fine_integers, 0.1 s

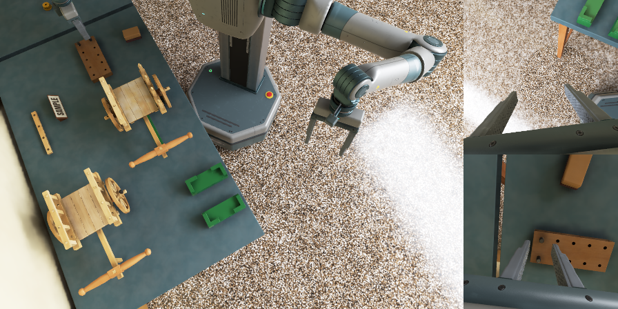R 319 -544 79, 1 0 -100, 58 81 0, 46. L 430 519 220, 28 11 -95, 1 -99 -11, 100. Base. Camera 853 395 1136, -28 -14 -95, -43 90 0
31935,-54367,7949,9585,29859,-6,4565,42996,51868,21966,-29971,17,-4238,10000,0,0,0

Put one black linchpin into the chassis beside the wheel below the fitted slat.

32045,-54236,6967,9587,29862,-6,2565,42984,51861,21973,-29982,13,-4245,10000,-4,-4,-4
